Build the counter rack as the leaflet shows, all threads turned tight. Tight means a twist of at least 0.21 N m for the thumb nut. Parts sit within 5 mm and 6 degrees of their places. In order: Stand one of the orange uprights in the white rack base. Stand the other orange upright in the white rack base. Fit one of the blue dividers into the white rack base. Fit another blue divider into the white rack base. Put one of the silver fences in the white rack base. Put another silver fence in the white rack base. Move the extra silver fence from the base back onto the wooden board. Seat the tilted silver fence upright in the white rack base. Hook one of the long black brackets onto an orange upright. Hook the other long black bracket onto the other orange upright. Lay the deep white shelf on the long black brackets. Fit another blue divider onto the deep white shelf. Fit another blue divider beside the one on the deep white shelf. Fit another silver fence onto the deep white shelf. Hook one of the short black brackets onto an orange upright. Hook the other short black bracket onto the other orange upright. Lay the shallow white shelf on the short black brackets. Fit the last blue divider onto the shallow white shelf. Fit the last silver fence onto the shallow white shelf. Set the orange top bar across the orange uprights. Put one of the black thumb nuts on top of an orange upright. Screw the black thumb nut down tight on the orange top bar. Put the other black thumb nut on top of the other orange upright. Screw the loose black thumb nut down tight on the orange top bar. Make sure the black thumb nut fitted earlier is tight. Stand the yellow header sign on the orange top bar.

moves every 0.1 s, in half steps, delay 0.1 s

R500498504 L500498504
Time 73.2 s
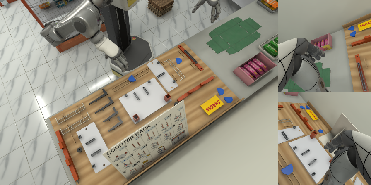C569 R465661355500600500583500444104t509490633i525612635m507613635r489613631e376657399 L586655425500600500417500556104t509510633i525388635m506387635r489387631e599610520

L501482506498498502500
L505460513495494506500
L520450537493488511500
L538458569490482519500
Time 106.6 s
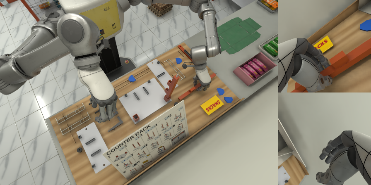C569 R464614277465587465570499429030t515527634i525574636m506574635r489574631e382606306 L585715341500600499446501584014t516465634i525435635m507435635r489435631e582648449

L498384502t503469487
L498382500t503469487
L496384500t503469487
L490382501t503469487i497517493
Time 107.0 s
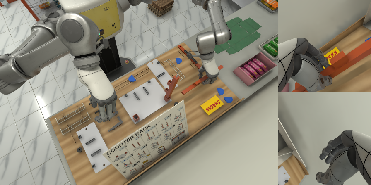C569 R464614277465587465570499429030t515527634i525574636m506574635r489574631e382606306 L585688341500600499446501584014t516465634i525435635m507435635r489435631e582637450

L482384502t503469487
L475394503500500502500t503469487r500504499
L473408503497498510500t503469487
L476426501496494518500t503469487
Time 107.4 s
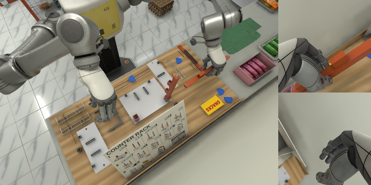C569 R464614277465587465570499429030t515527634i525574636m506574635r489574631e382606306 L581666341499600499446500584014t516465634i525435635m507435635r489435631e582628449

L480442502493492527500t503469487r500505498
L479450504490490533500t503469487
L479452506490490535500t503469487
L475454505490490537500t503469487
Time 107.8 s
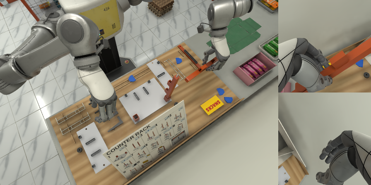C569 R464614277465587465570499429030t515527634i525574636m506574635r489574631e382606306 L576654341479597492441493581014t516465634i525435635m507435635r489435631e581625450

L471456505488490537500t503469487
L469458505490490537500t503469487
L469458505490490535500t503469487
L465460504490490535500t503469487
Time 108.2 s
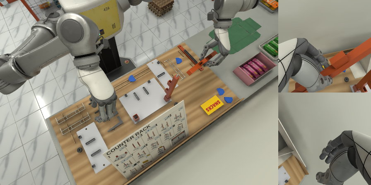C569 R464614277465587465570499429030t515527634i525574636m506574635r489574631e382606306 L569644342454587483439483577014t516465634i525435635m507435635r489435631e582627452

L463464506490490535500t503469487
L461464506488490537500t502469487r500504499e502512516
L461468506490490537500t502469487e502512518
L459468505490490537500t502469487
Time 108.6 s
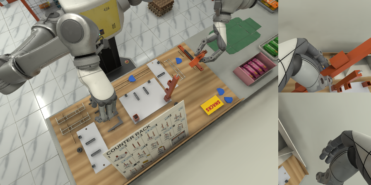C569 R464614277465587465570499429030t515527634i525574636m506574635r489574631e382606306 L561636342435571472439473574014t516465634i525435635m507435635r489435631e582628455

L457470505490490537500t502469487r500505498
L455472505490490537500t502469487
L455472503490490535500t502469487
L455472503488490535500t502469487
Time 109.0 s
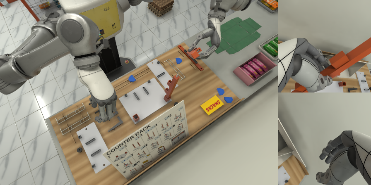C569 R464614277465587465570499429030t515527634i525574636m506574635r489574631e382606306 L552630342421549462442462572014t516465634i525435635m506435635r488435631e582631460

L455472503488490537500t502469487
L453474503490490537500t502469487
L454474501492492535500t502469487
L452474497498492536500t502469487i497518493
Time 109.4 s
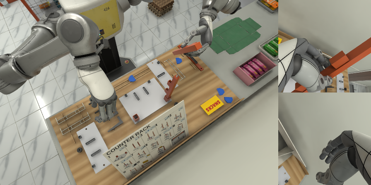C569 R464614277465587465570499429030t515527634i525574636m506574635r489574631e382606306 L543624342415527454447454571014t516465634i525435635m506435635r488435631e583635463

L450476494504492539500t502469487
L449478492506494539500t502469487i498518493m500509496
L451478490506494537500t502469487r501504499
L451478486508494537500t502469487e501494478
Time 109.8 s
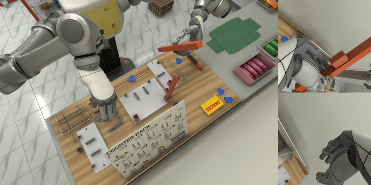C569 R464614277465587465570499429030t515527634i525574636m506574635r489574631e382606306 L532618340414500448459438567014t516465634i524435635m507435635r488435631e583636462

L449480484508494537500t502469487
L450482482508492537500t502469487
L450484478508492537500t502469487
L450486476508494537500t502469487
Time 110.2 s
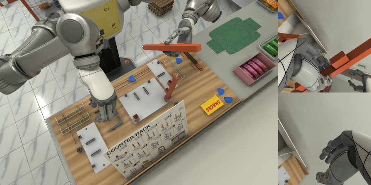C569 R464614277465587465570499429030t515527634i525574636m506574635r489574631e383606306 L523613336420480443475425561014t516465634i525435635m507435635r489435631e583635458

L451490472506494537500t502469487
L455492469506492537500t502469487
L455494469508494537500t502469487
L455496467508494537500t502469487
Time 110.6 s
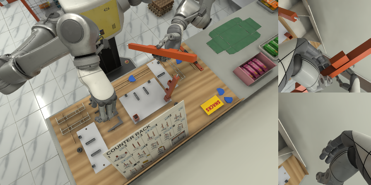C569 R464614277465587465570499429030t515527634i525574636m506574635r489574631e383606306 L514611330429464439491419557014t516465634i525435635m507435635r489435632e582633450

L458498463508492537500t502469487
L460500461508492537500t502469487
L460502461508494537500t502469487
L460506459508494537500t502470487
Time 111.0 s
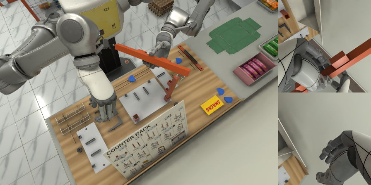C569 R464614277465587465570499429030t515527634i525574636m506574635r489574631e383606306 L507611322445450433512416553014t516465634i525435635m507435635r489435632e580627441

L460508459510494537500t502470487e457376453
L462508461510492535500t502470487e450384448
L464510462508492535500t502470487e457434439
L470520460510490537500t502470487
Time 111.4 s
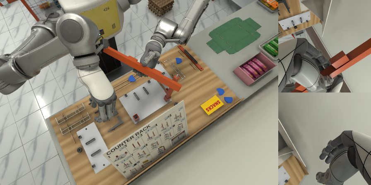C569 R463614277465587464570499429030t515527634i525574636m506574635r489574631e382606306 L498613312465441427535420548014t516465634i525435635m507435635r489435632e572606431

L472526463510490537500t502470487
L472530467510490535500t502470487
L471532471510490535500t502470487
L473536473512490536500t502470487
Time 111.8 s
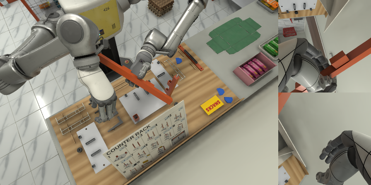C569 R464614277465587465570499429030t515527634i525574636m506574635r489574631e383606306 L493618303487439422553429546014t516465633i525435635m507435635r489435632e566603418

L474540477512492536500t502470487
L478544481512492538500t502470487e484540450
L483546486510490537500t502470487e485542454
L485546488510490535500t502470487e489548458
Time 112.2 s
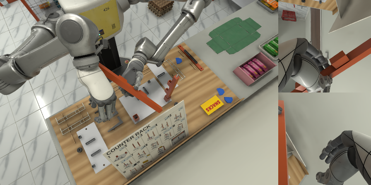C569 R463614277465587465570499429030t515527634i525574636m506574635r489574631e382606306 L489628298508446416568441544014t516465633i525435635m507435635r489435632e562609407

L487546492510492535500t502470487e490552463
L489548495512492536500t502470487e493554469
L490548497512492536500t502470487r500505498e493554473
L492548499510492537500t502470487e493556475
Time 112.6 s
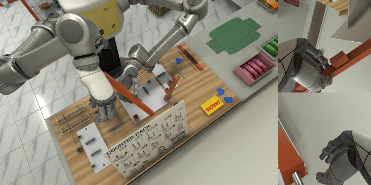C569 R463614277465587465570499429030t515527634i525574636m506574635r489574631e382606306 L488637295524456414577455545014t516465633i525435635m507435635r489435632e559619399

L494546501510492537500t502470487
L496546502510492535500t502470487
L496548504510490535500t502470487
L498548504510490535500t502470487
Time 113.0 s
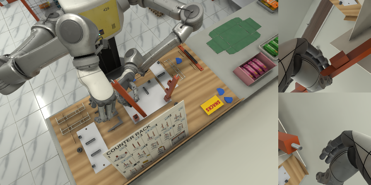C569 R463614277465587465570499429030t515527634i525574636m506574635r489574631e382606306 L487649295540472413584473547014t516465634i525435635m507435635r489435631e558630394

L496546504510492535500t502470487i497519492e493552489
L498542502510492533500t502470487
L498538502509494529500t502470487
L500526504506496521500t502470487
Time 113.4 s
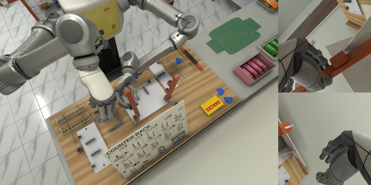C569 R463614277465587465570499429030t515527634i525574636m506574635r489574631e382606306 L487661295551493414585493552014t516465634i524435635m507435635r489435631e556642392

Lt502470487
Lt502470487
Lt502470487
Lt502470487
Lt502470487
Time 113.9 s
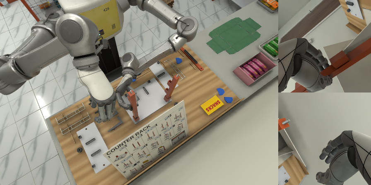C569 R463614277465587465570499429030t515527634i525574636m506574635r489574631e382606306 L487664295553498415585498553014t516465634i524435635m507435635r489435631e556646392

Lt502470487
L502498504t502470487
Lt502470487
L502498502t502470487
Lt502470487
Lt502470487
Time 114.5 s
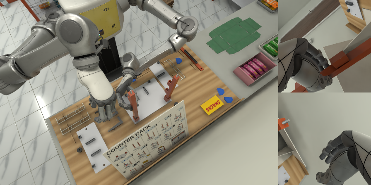C569 R463614277465587465570499429030t515527634i525574636m506574635r489574631e382606306 L487664295553498415585498553014t516465634i524435635m507435635r489435631e556646392

L500500504t502470487
L500518504502498504500t502470487
L500538504501498506500t502470487
L500538504t502470487e498532502
L502528502500500502500t502470487e496520500
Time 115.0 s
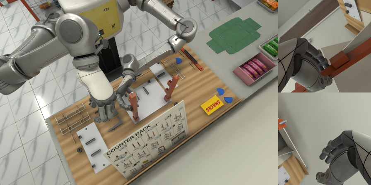C569 R463614277465587465570499429030t515527634i525574636m506574635r489574631e382606306 L487668295553500415585499553014t516465634i524435635m507435635r489435631e556650392

L500512502t502470487
L500504504t502470487
Lt502470487
Lt502470487
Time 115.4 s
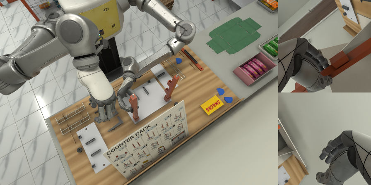C569 R463614277465587465570499429030t515527634i525574636m506574635r489574631e382606306 L487673295553500415585500553014t516465634i524435635m507435635r489435631e555653392

Lt502470487
L500500502504502498500t501470487
L500504500506504497500t501470487
L502508500t501470487
L502508502t501470487
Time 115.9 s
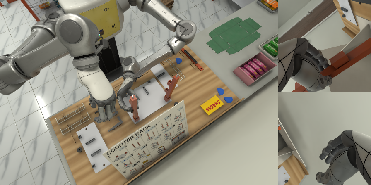C569 R463614277465587465570499429030t515527634i525574636m506574635r489574631e382606306 L487674295552502415585498552014t516465634i524435635m507435635r489435631e556652392

L500508502t501470487
L500508502t501470487
L500510504t501470487
L500510504t501470488
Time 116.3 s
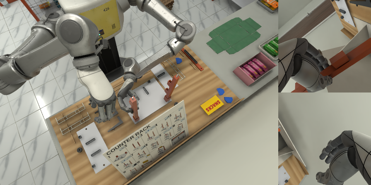C569 R463614277465587465570499429030t515527634i525574636m506574635r489574631e382606306 L487676294552502415585497552014t516465634i524435635m507435635r489435631e556653392

L500508502t501470488
L500508502t501470488r499504499
L500508504t501470487
L500510504t501470487r500504499
